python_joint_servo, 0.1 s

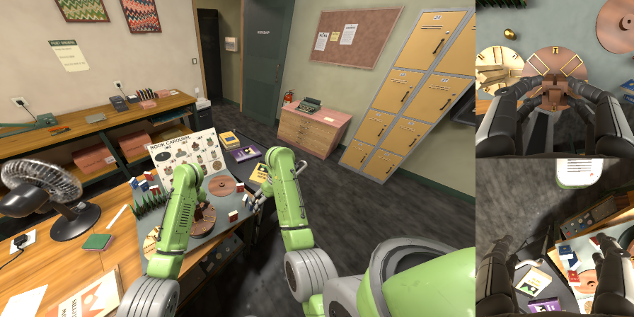R joints 7 -24 94 48 105 165 7, 469 -248 210, 0 0 -100, 0 100 0, 126, tips 18 -74 147, 18 74 147, -18 74 147, -18 -74 147. L joints -20 -9 78 47 122 135 -105, 539 65 187, 20 7 -98, 31 -95 0, 31, tips 18 24 146, 18 -24 146, -18 -24 146, -18 24 146. Torso joints 841. Base. Head -14 40. Camera 117 -21 797, 74 -18 -64, -24 -97 0
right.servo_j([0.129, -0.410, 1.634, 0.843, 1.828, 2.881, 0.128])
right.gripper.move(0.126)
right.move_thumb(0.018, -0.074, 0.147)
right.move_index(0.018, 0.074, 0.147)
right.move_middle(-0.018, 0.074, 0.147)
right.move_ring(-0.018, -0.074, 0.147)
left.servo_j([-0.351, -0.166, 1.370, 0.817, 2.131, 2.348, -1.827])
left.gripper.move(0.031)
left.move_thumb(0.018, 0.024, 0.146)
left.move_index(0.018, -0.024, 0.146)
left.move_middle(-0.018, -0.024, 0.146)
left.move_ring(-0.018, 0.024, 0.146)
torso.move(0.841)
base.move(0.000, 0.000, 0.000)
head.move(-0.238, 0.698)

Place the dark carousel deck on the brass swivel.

right.servo_j([0.129, -0.413, 1.635, 0.845, 1.828, 2.881, 0.128])
left.servo_j([-0.346, -0.159, 1.372, 0.809, 2.136, 2.357, -1.834])
left.gripper.move(0.017)
left.move_thumb(0.018, -0.007, 0.132)
left.move_index(0.018, 0.018, 0.123)
left.move_middle(-0.018, 0.018, 0.123)
left.move_ring(-0.018, -0.019, 0.123)
